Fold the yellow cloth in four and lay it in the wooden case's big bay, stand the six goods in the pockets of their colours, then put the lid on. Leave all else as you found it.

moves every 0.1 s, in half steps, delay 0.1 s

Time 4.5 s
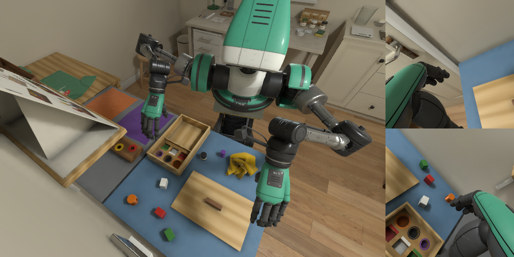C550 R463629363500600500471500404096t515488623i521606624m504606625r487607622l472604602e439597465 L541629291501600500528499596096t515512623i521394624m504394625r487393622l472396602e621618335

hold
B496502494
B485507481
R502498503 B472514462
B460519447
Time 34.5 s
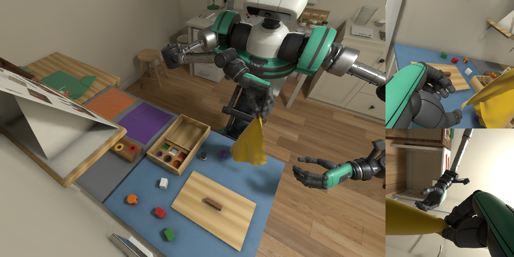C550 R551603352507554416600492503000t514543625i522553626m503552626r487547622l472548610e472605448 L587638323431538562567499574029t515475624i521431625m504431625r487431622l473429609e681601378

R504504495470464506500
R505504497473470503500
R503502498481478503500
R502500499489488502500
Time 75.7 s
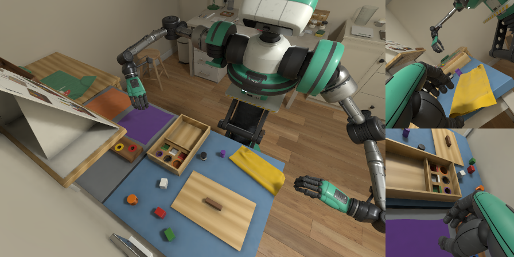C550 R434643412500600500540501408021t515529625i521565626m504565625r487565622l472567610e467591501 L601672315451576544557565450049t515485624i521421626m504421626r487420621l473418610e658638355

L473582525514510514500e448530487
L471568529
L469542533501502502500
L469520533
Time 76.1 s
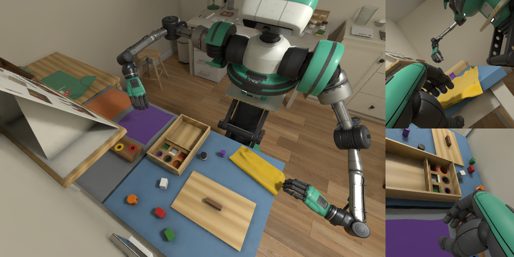C550 R434643412500600501540501408021t515529625i521565626m504565625r487565622l472567610e467591501 L595687321447567553547575453049t515485624i521421626m504421626r487420621l473418610e651643354

L469506533
L473496528
L480484521
L487472513
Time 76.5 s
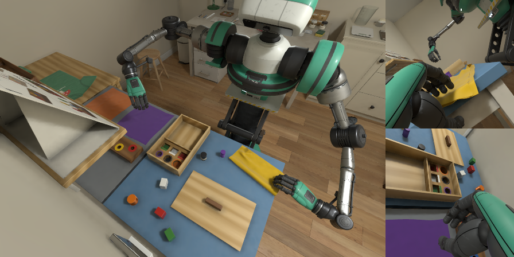C550 R434643412500600500540501408021t515529625i521565626m504565625r487565622l472567610e467591501 L589688327448567553547574452049t515485624i521421626m504421626r487420621l473418610e653645358

L494466506
L497462502
L498466504
L496472505
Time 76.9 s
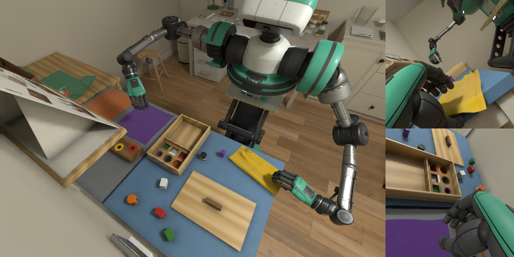C550 R434643412500600500540501408021t515529625i521565626m504565625r487565622l472567610e467591501 L587681328448567553547574452049t515485624i521421626m504421626r487420621l473418610e656643359

hold
hold
hold
Lt500496500i500504500m500503500r500503500l500501500
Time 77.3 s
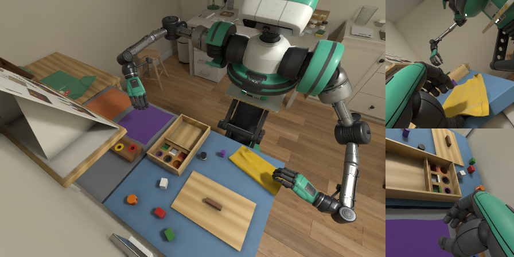C550 R434643412500600500540501408021t515529625i521565626m504565625r487565622l472567610e467591501 L587678329448567553547574452049t515485624i521421626m504421626r487420621l473418610e657643359

Lt500494500i500506500m500506500r500505500l500503500
L500500500i500506500
Lt500496500i500507500m500506500r500505500l500503500
Lt500496500i500507500m500506500r500505500l500503500
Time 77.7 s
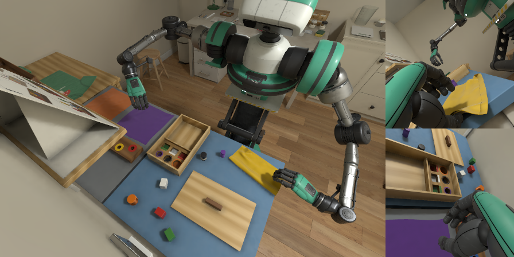C550 R434643412500600500540501408021t515529625i521565626m504565625r487565622l472567610e467591501 L587678329448567553547574453037t515480624i521429626m504428626r487425621l473421610e657643359

Lt500496500i500507500m500506500r500505500l500503500
Lt500496500i500507500m500506500r500505500l500503500
Lt500496500i500507500m500506500r500505500l500503500
Lt500496500i500507500m500506500r500505500l500503500
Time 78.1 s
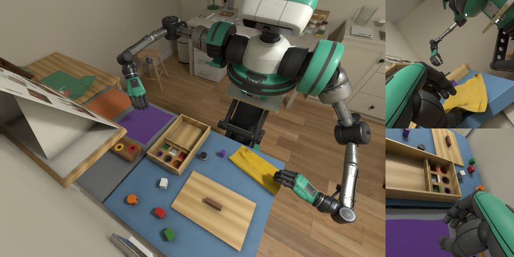C550 R434643412500600500540501408021t515529625i521565626m504565625r487565622l472567610e467591501 L587678329448567553547574453024t515475624i521438626m504435626r487432621l473425610e657643359

Lt500496500i500507500m500506500r500505500l500504500
Lt500495500i500507500m500506500r500505500l500504500
Lt500495500i500507499m500506499r500505500l500504500
Lt500495500i500508499m500506500r500505500l500505500
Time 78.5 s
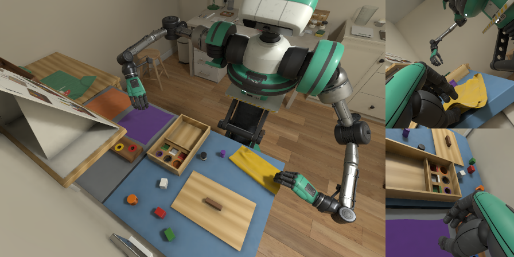C550 R434643412500600500540501408021t515529625i521565626m504565625r487565622l472567610e467591501 L587678329448567553547574453010t515470624i521446626m504443626r487438621l473430610e657643359

Lt500495500i500507499m500505500r500505500l500505500
Lt500495500i500505499m500505500r500505500l500506500
Lt500495500m500506500r500505500l500506500
Lt500494500m500506500r500505500l500506500
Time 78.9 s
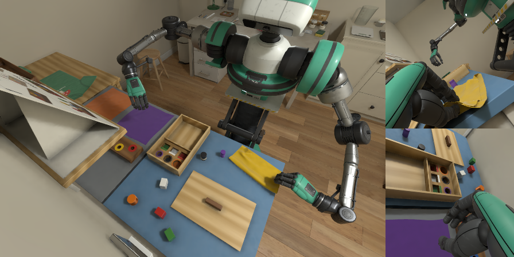C550 R434643412500600500540501408021t515529625i521565626m504565625r487565622l472567610e467591501 L587678329448567553547574453001t515466625i521452625m504449626r487445622l472437610e657643359

Lt500493499r500505500l500506500
Lt500495499m500502499r500506500l500507500
Lt501490497i499505498m500504498r500505500l500510499
Lt501486496i499507497m500505497
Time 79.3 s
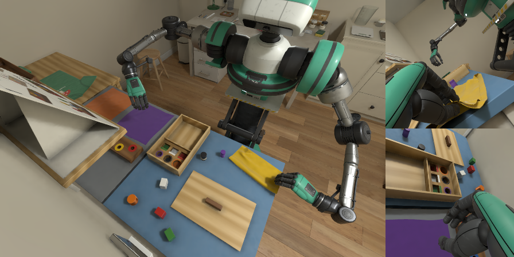C550 R434643412500600500540501408021t515529625i521565626m504565625r487565622l472567610e467591501 L587678329448567553547574453000t515465625i522451625m504451626r487451622l472446610e657643359

hold
Lm501504498
L502500499t501488496
L502502499
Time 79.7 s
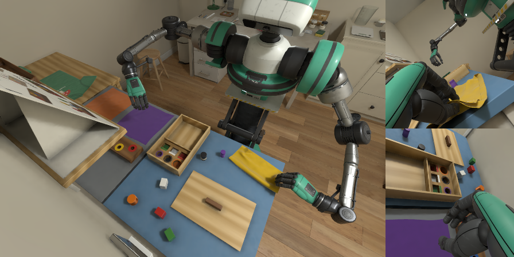C550 R434643412500600500540501408021t515529625i521565626m504565625r487565622l472567610e467591501 L587679329448567553547574453000t515464625i522450625m504452626r487453622l472451609e657643359

hold
L500502500
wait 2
L502502499
hold
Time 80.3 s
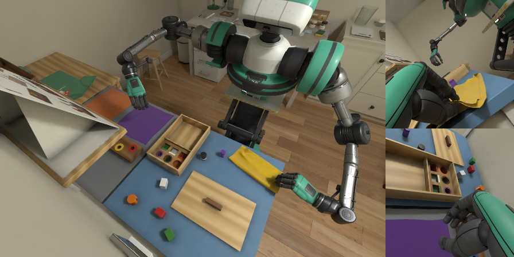C550 R434643412500600500540501408021t515529625i521565626m504565625r487565622l472567610e467591501 L587679329448567553547574452000t515464625i522450625m504452626r487453622l472451609e656643359

L502502499
hold
L500502500
L500502500
L502502499
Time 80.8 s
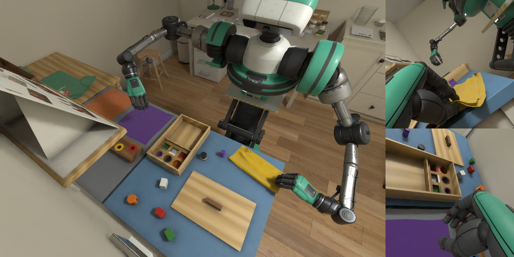C550 R434643412500600500540501408021t515529625i521565626m504565625r487565622l472567610e467591501 L587680328448567553547574453000t515464625i522450625m504452626r487453622l472451609e656644359

hold
hold
L500502500
Le502494496
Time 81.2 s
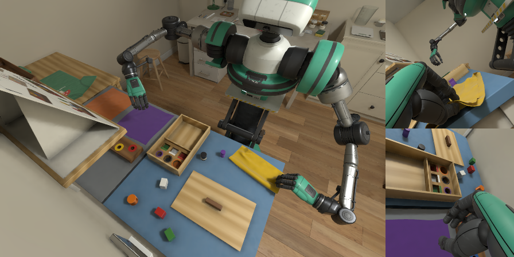C550 R434643412500600500540501408021t515529625i521565626m504565625r487565622l472567610e467591501 L588680328448567553547574453000t515464625i522450625m504452626r487453622l472451609e656644359

L502502499
hold
L502502499
hold
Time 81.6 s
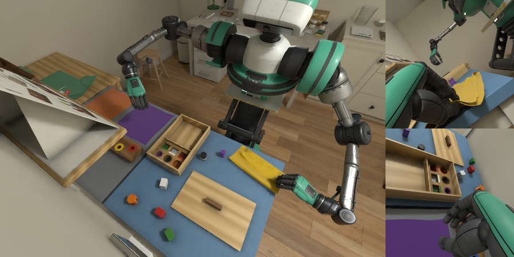C550 R434643412500600500540501408021t515529625i521565626m504565625r487565622l472567610e467591501 L588680328448567553547574453000t515464625i522450625m504452626r487453622l472451609e656643358

hold
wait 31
L495480503494500494500
L491458508491500489500
L486434514486498486500
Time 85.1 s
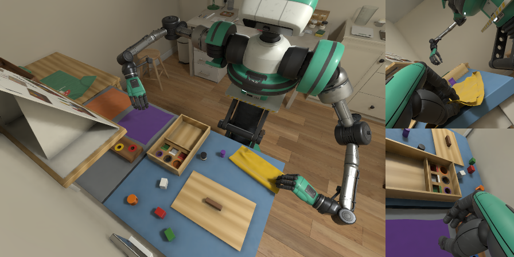C550 R434643412500600501540501408021t515529625i521565626m504565625r487565622l472567610e467591501 L587678328449569551549572451000t515464625i522450625m504452626r487453622l472451609e659641359

L480422521484498484500
L468410528484498484500
L460404537486498486500e536454496
L455400540487496484500e528454488
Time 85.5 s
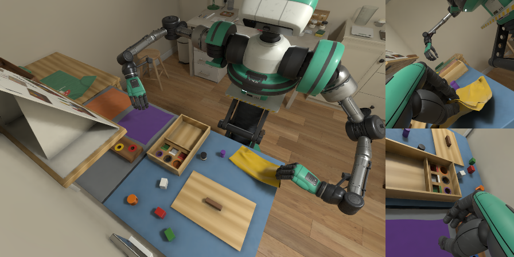C550 R434643412500600500540501408021t515529625i521565626m504565625r487565622l472567610e467591501 L582663333457580542557560444000t515464625i522450625m504452626r487453622l472451609e667633359

L453396541488496486500e519456482
L451396542487496487500e509460474
L451396542487496487500
L451398542488494486500
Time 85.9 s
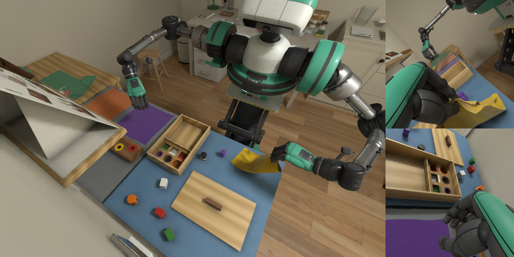C550 R434643412500600501540501408021t515529625i521565626m504565625r487565622l472567610e467591501 L573643341466588533564547440000t515464625i522450625m504452626r487453622l472451609e669624354

L451398542488494486500
L448400542488496489500
L445404544488496489500
L436416548491496489500
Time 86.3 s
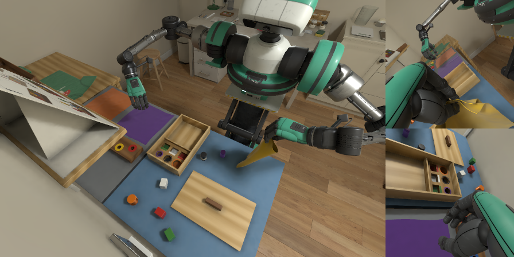C550 R434643412500600501540501408021t515529625i521565626m504565625r487565622l472567610e467591501 L563623349474594523570535438000t515464625i522450625m504452626r487453622l472451609e661619343

L428428550491494489500
L419446552492494491500
L413460553494494494500
L408476554497494495500
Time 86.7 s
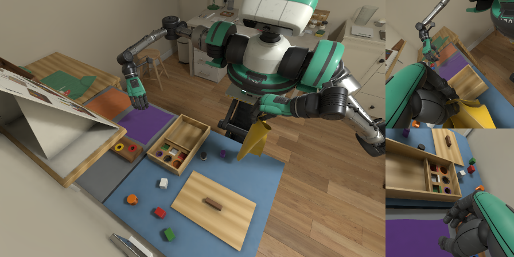C550 R434643412500600501540501408021t515529625i521565626m504565625r487565622l472567610e467591501 L549610358481597516575525439000t515464625i522450625m504452626r487453622l472451609e639618330

L407486552498494497500
L407494552498494497500
L407496552497492499500
L407496552497492499500
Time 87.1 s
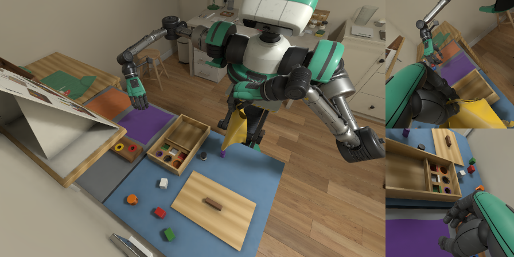C550 R434643412500600501540501408021t515529625i521565626m504565625r487565622l472567610e467591501 L531608369484598514578521442000t515464625i522450625m504452626r487453622l472451609e618615326

L406498550497494499500
L406498550499494498500
L406500550498494497500
L412504549496494498500
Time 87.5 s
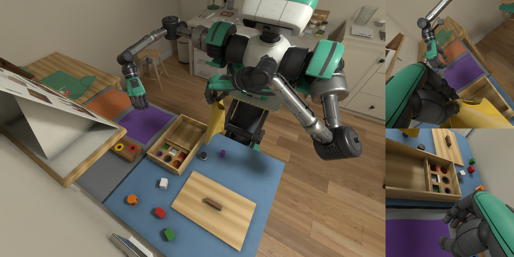C550 R434643412500600501540501408021t515529625i521565626m504565625r487565622l472567610e467591501 L512608379485598512581519445000t515464625i522450625m504452626r487453622l472451609e598610327

L421512543497494499500
L445530529
L471546514498496501500
L491550501
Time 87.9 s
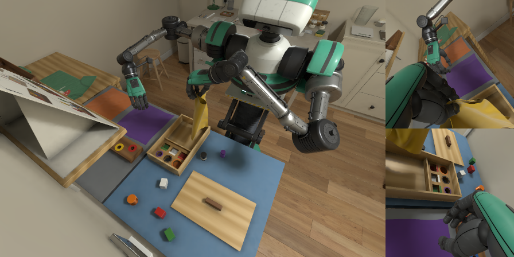C550 R434643412500600500540501408021t515529625i521565626m504565625r487565622l472567610e467591501 L498612386486598510583517447000t515464625i522450625m504452626r487453622l472451609e588610331

L501540497
L502524499
hold
hold
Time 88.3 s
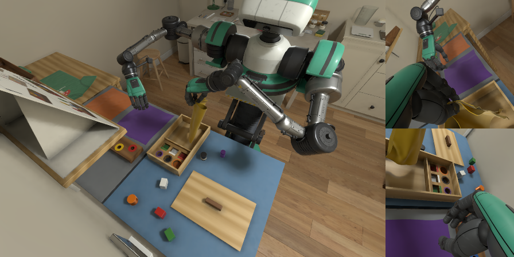C550 R434643412500600501540501408021t515529625i521565626m504565625r487565622l472567610e467591501 L498618386485598509583518448000t515464625i522450625m504452626r487453622l472451609e589613331

hold
hold
hold
hold
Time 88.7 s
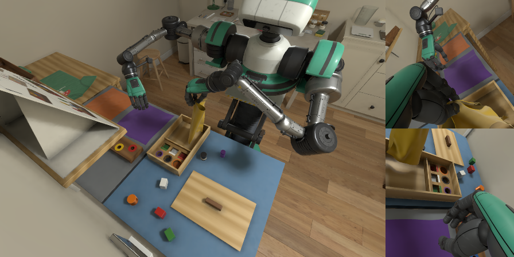C550 R434643412500600500540501408021t515529625i521565626m504565625r487565622l472567610e467591501 L498619386485598509583518448000t515464625i522450625m504452626r487453622l472451609e589613331

hold
hold
hold
hold
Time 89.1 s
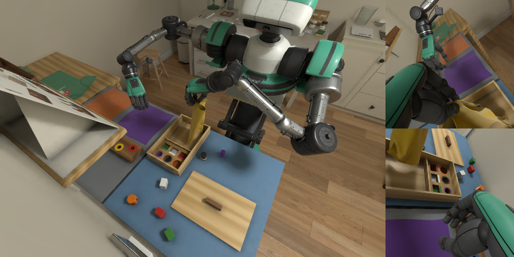C550 R434643412500600500540501408021t515529625i521565626m504565625r487565622l472567610e467591501 L498619386485598509583517448000t515464625i522450625m504452626r487453622l472451609e589613331

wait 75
L502516499498500497500e503498498
L500534500497500495500e503502501
L486546507496500493500
L469548518496500493500
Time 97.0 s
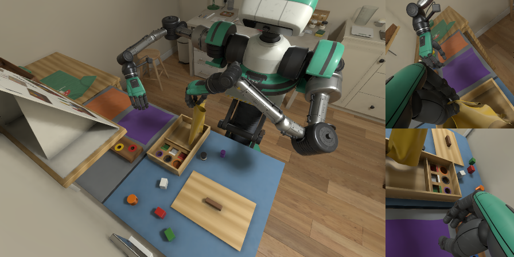C550 R434643412500600500540501408021t515529625i521565626m504565625r487565622l472567610e467591501 L498623386487599508584515447000t515464625i522450625m504452626r487453622l472451609e589613331

L458546528496500493500
L453546531497500495500
L452548532498500497500
L451550531
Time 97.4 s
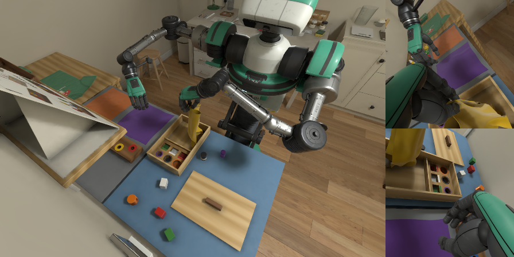C550 R434643412500600501540501408021t515529625i521565626m504565625r487565622l472567610e467591501 L490633391492600505584509447000t515464625i522450625m504452626r487453622l472451609e580615336

L449552532
L450554533500500500500
L448556534e463494527
L448556534e461474521
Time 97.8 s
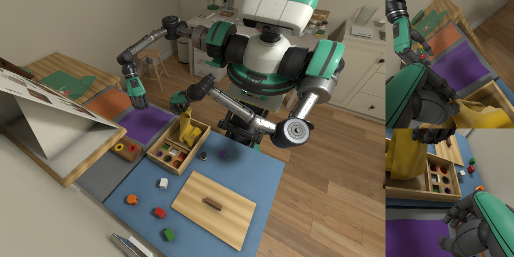C550 R434643412500600501540501408021t515529625i521565626m504565625r487565622l472567610e467591501 L479644398493600505584508447000t515464625i522450625m504452626r487453622l472451609e572617343

L447554533e461466521
L454554528e467474522
L489554505504498509500e503500498
L527552479507498514500e548532468
